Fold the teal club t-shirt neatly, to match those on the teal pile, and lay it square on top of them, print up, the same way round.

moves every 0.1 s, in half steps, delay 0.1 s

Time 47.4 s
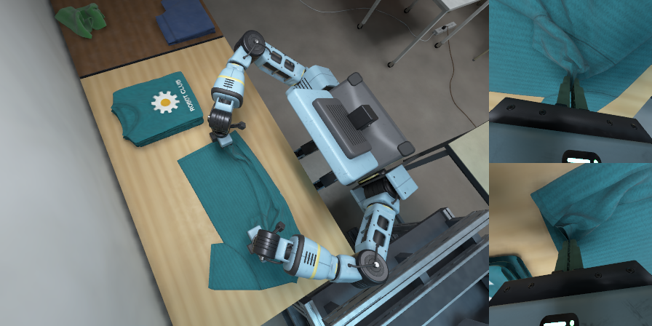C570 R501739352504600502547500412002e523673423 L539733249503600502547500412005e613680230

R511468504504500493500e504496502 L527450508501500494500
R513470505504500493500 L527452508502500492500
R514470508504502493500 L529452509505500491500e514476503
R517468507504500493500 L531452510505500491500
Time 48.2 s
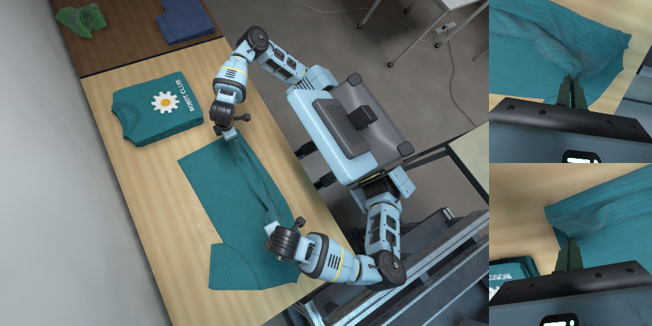C570 R507725355513599507547500412002e525669424 L552712253512599506547500412005e619672230

R519478508503500495500 L529466509504500493500
R517482507503500495500 L525472509503500495500
R511488506 L519480506
R507492504501500498500 L514486503502500496500
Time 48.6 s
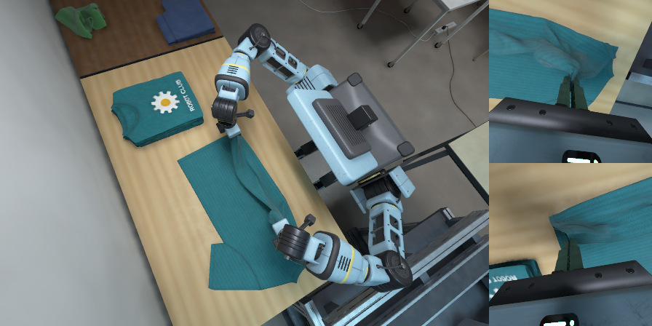C570 R511721356517598509547500411002e526666424 L559705255517598509547500412005e622669230

R504496502501500498500 L508492502
R502498501
hold
hold
hold
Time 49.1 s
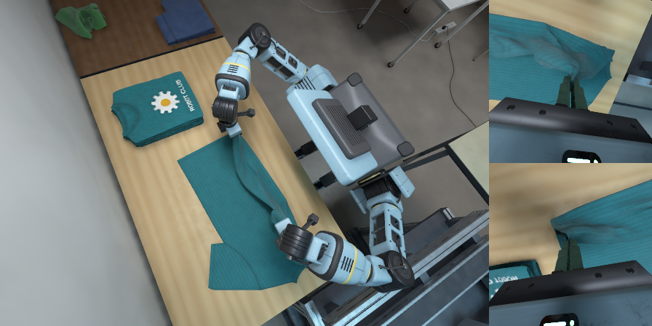C570 R512720357518598509547500412002e527666424 L560704255518598509547500412005e622669230

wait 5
R503496504 L504494502e505490503
R505494507 L509490505
R508490511 L514484508
R508488514501500498500 L519482508
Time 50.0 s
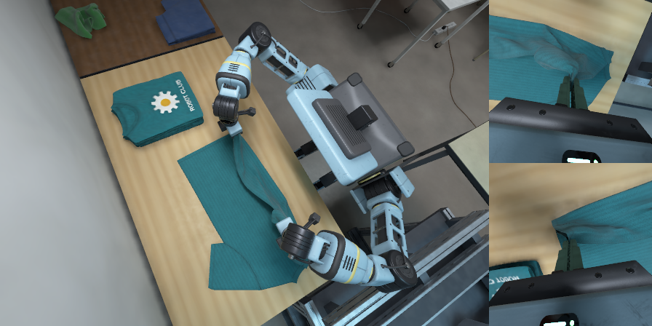C570 R513719358518598509547500411002e527666425 L561703256518598509547500411005e623667230

R510484519 L524478511501498498500
R513482523501500498500 L527478513
R515482526501500498500 L531474515501500498500
R517484527502500496500 L535474515501500498500
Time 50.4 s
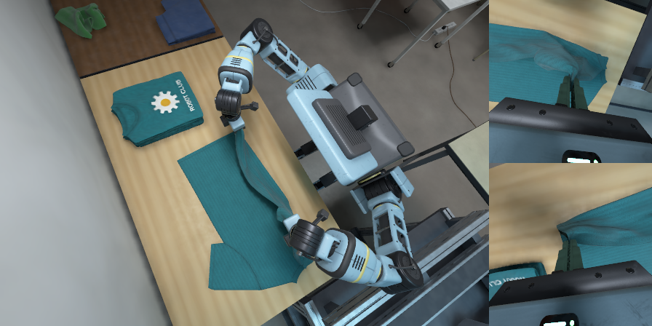C570 R515716362519598510547500412002e528665429 L566698258519598510547500412005e626666230

R519486528502500496500 L538478518502500496500
R521488528504500497500 L538480518
R521492525e505506523 L538482518
R522494523502500496500 L539486517501500498500
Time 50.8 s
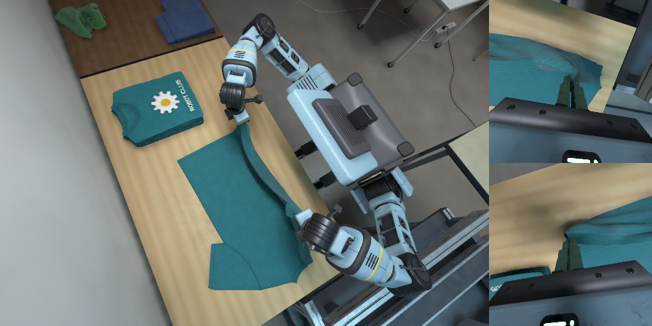C570 R519713368520597511547500411002e531664434 L574693261520597510547500412005e631664229

R523500521 L536492517502500496500e516506491
R523502520 L536496517e516512488
R523506520 L536500517502500496500
R524508518 L537500516e516512488
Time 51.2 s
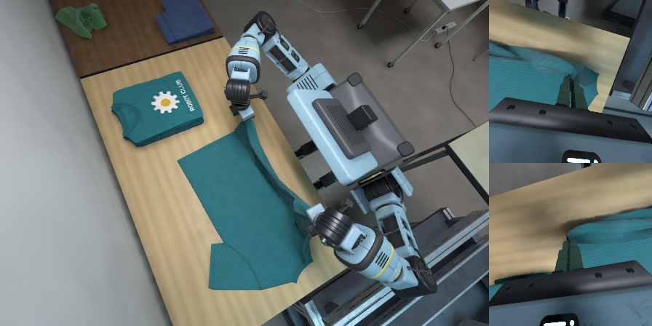C570 R525714373522597512547500412002e532666441 L584692265522597511547500412005e636665226

R524512518 L536504517e512518486
R524516518 L536510517502500496500
R523520520 L536516517
R523522517 L534520516e517520486
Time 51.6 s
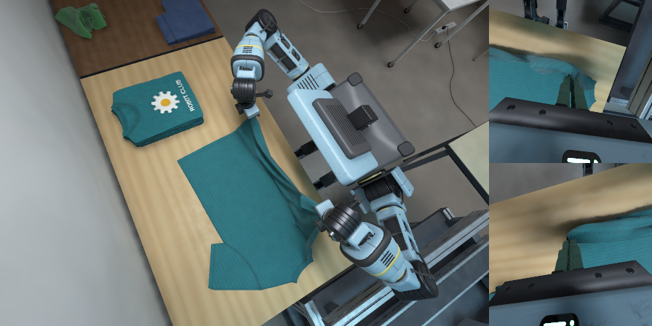C570 R530716376522597512547500412002e533667444 L590693269523597512547499412005e638668224

R523526517 L534524516503500499500e510528485
R523528517 L534528516504500497500
R523532517 L534530516
R521534516 L533532515501500498500
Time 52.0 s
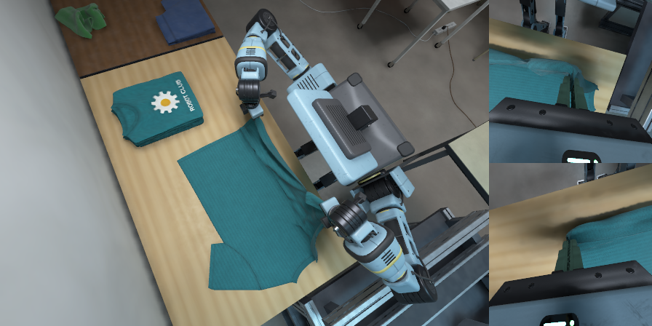C570 R535722380522597512547500412002e534671449 L598699272524596513547500412005e642673221

R519532515 L529532514501500498500
R517530511 L526530512
R515528510 L519526511501500498500
R511524508 L516524509
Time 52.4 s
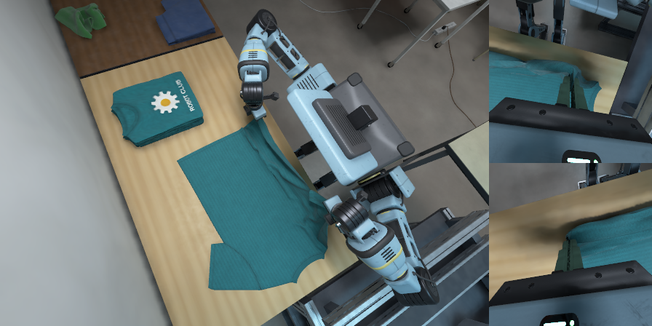C570 R539729383522597512547500412002e535674452 L604706275525596513547500412005e646676219

R508518507 L512520507501500498500
R506514506 L510514503
R504508502 L506508501
L502502501
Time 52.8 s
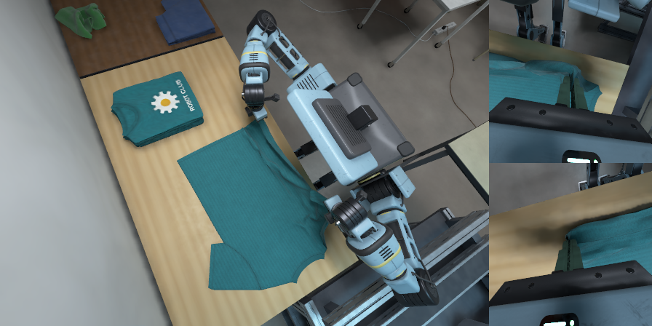C570 R540733384522597512547500412002e535676454 L607710276526596514547500412005e647678218

hold
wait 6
B499500500
B492500500
B478500500
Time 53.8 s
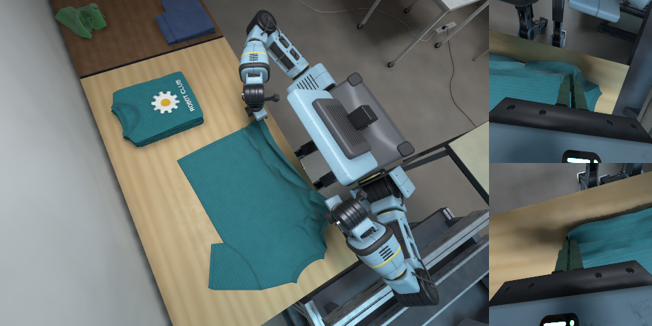C570 R540733384522597512547500412002e535676454 L607710276526596514547500412005e647678218

R505498503499500502500 B462500500
B451500499
R505498503 B450500499
B456500499
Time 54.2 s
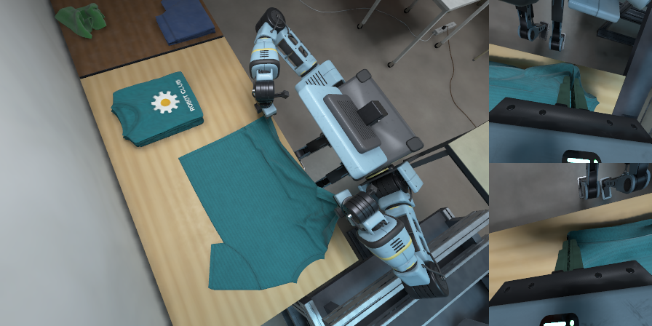C570 R553733390522597511547500412002e548676461 L619710283526596514547500412005e660678225

B469500500
B486500500
hold
hold
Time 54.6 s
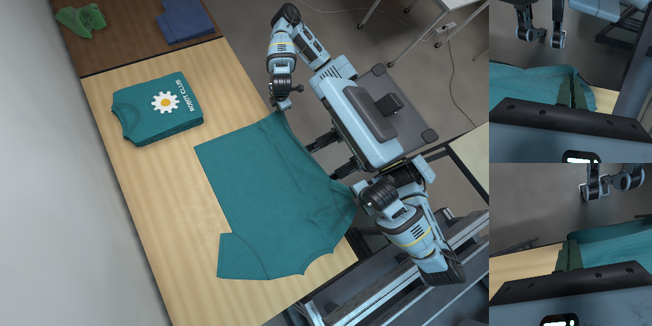C570 R566733398521597511546500411002e561676468 L632709290525596514547500412005e672678231

hold
hold
hold
hold
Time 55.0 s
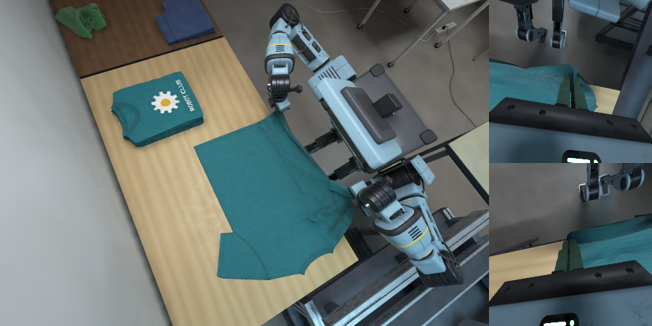C570 R565733397522597511546500411002e560676467 L631710289526596514547500412005e671678231

hold
hold
hold
hold
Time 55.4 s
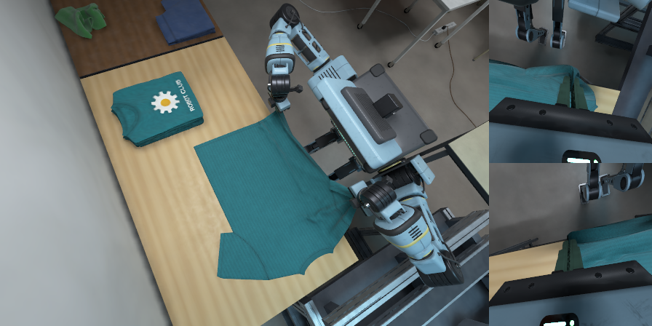C570 R565733397522597511546500411002e560676467 L631710289526596514547500412005e671678231

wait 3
R496498498499500502500 L493498496498500504500
R493496496498500504500 L484498491496500507500
R488496496497500505500 L475496487494500511500
R485496494496500507500 L467496482492500514500
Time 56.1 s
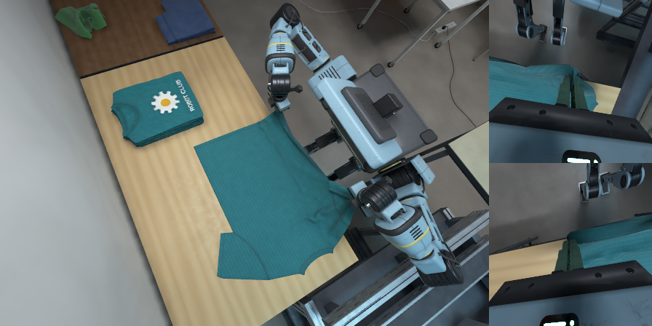C570 R564732396520597510546500411002e560676467 L629709288522597512547500412005e671678231

R481494492494500511500 L458496477490500519500
R478494490493500512500 L453498474488500523500
R474496488493500512500 L446498473487500525500
R473498487492500514500 L441500470486500526500
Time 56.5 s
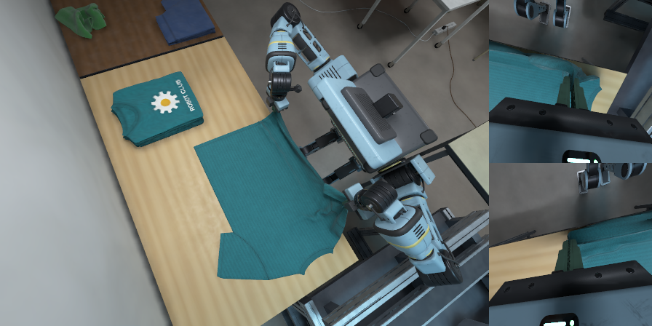C570 R560731395512599507546500411002e561675468 L619709283508600505547500412005e670677232

R473498487492500514500 L439506469485502524500e495496502
R472500489492500514500 L440512468487500520500
R470504488492500514500 L440518468489500521500
R471508487492500514500 L442524469490500519500
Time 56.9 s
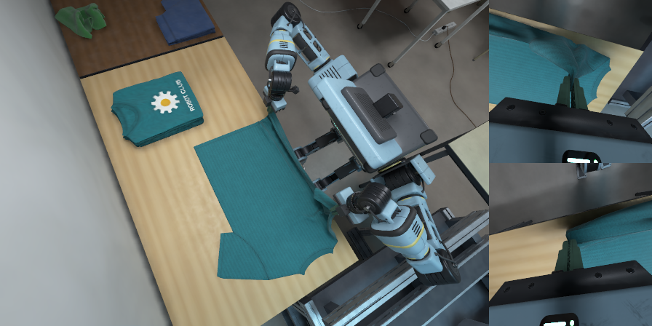C570 R554731392502600501546500411002e561675468 L606710277491600495547500412005e668677232

R473510487492500514500 L444528470490500519500
R473512487492500514500 L445532472490500519500
R473514487492500514500 L448534474490500519500
R473516487492500514500 L454536475490500518500e497514496
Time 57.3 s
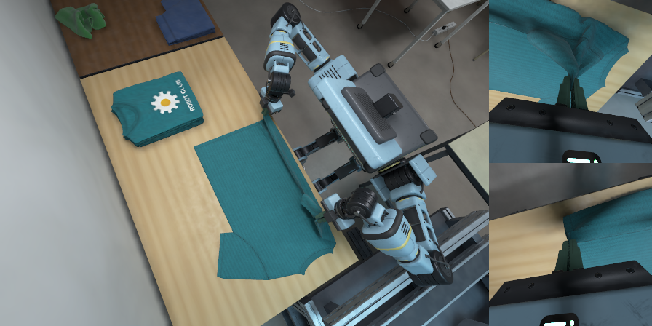C570 R547733390492600496546500411002e561676468 L594716271477597488547500412005e666681231

R474518488493500512500 L458540477492500514500
R477520492494500511500e495516502 L460544478493500512500
R480520491495500509500 L463550480494500511500
R481520492496500507500 L466548484495500509500
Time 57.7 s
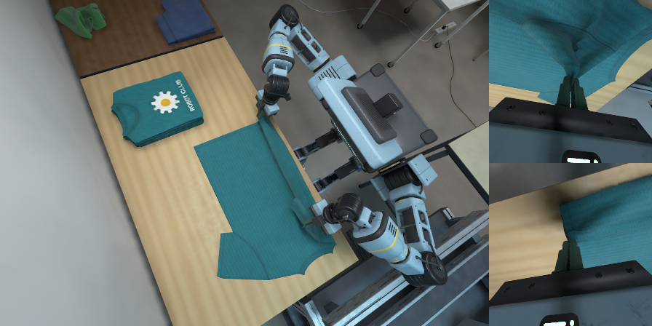C570 R542738387483598492547500412002e560678468 L585726266468593483547500412005e664685230

R486520492496500507500 L474544486495500509500
R488518493 L481538490496500507500
R491514495498500504500 L486530492497500505500
R494510499498500504500 L489520494498500504500
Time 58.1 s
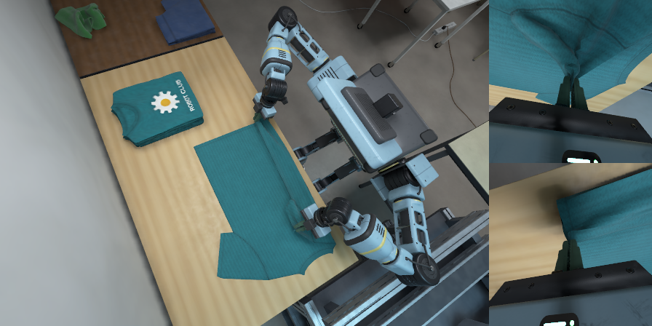C570 R539741386479597489547500411002e559679468 L579734263463591480547500412005e663690230

L495512497
R500502500 L500504500499500502500
hold
L500498500
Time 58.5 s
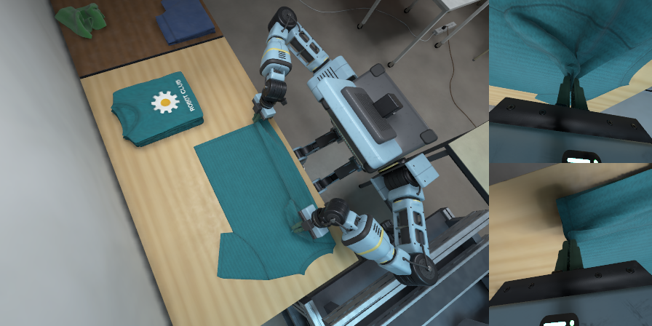C570 R539743386478597489547500412002e559680468 L578737263462590479547500412005e662691229

hold
R498502499501500498500 L500502500
R496504498502500496500 L499510497501500498500
R495508497504500493500 L499518493
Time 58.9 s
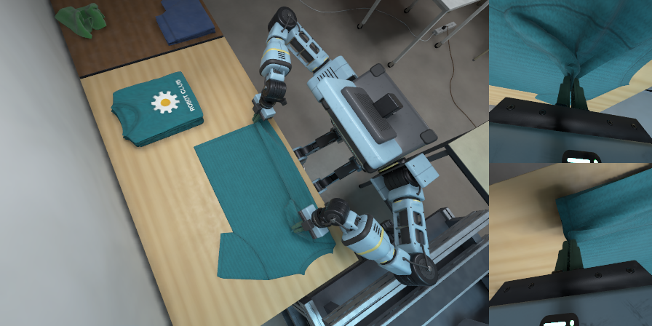C570 R538743386479597489547500412002e558680468 L578737263462590479547500412005e662691229

R493512496505500491500 L499524493504500497500e505502498
R491514495506500489500 L500526491504500497500e505502498
R488516496506500489500 L501526489502500496500e501510498
R490514497506498489500 L500526491502500496500
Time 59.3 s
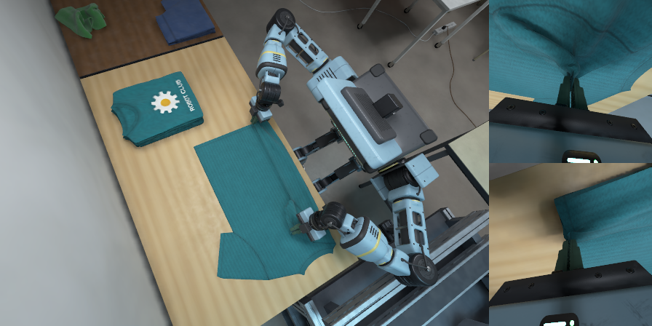C570 R537745385486599493547500412002e557679464 L578742261463591481547501412005e663692229

R493512496505498491500 L499522493502500496500
R495506497503500495500 L500514496
hold
hold
